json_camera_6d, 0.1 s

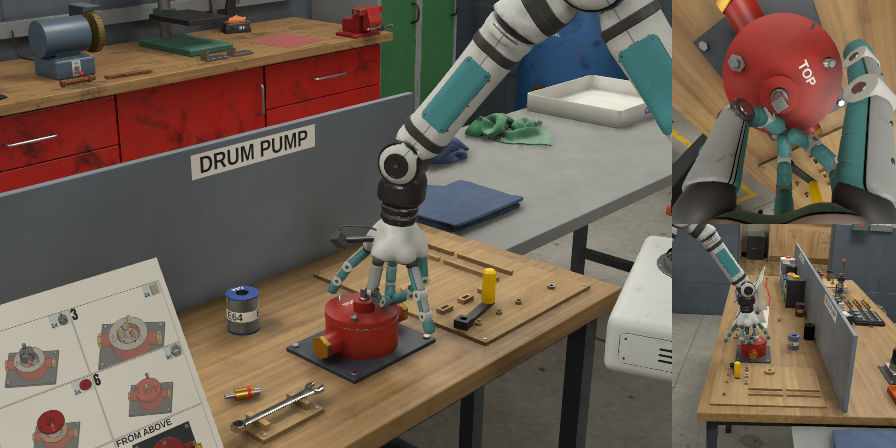R 89 131 1636, -8 92 38, 62 -25 74, 9, tips 0 -12 133, 95 -31 142, 7 10 133, -7 10 133, -101 -33 139. Base. Camera 1613, -1 -94 -35
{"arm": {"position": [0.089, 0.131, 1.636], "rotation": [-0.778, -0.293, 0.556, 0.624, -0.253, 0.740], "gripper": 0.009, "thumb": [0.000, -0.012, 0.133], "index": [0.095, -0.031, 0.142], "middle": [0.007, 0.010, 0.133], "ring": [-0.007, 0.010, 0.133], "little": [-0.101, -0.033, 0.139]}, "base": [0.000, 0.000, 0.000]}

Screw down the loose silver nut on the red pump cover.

{"arm": {"position": [0.089, 0.131, 1.636], "rotation": [-0.786, -0.289, 0.546, 0.613, -0.257, 0.747], "gripper": 0.000, "thumb": [0.000, -0.011, 0.132], "index": [0.097, -0.032, 0.141], "middle": [0.007, 0.009, 0.132], "ring": [-0.006, 0.009, 0.132], "little": [-0.101, -0.033, 0.139]}, "base": [0.000, 0.000, 0.000]}
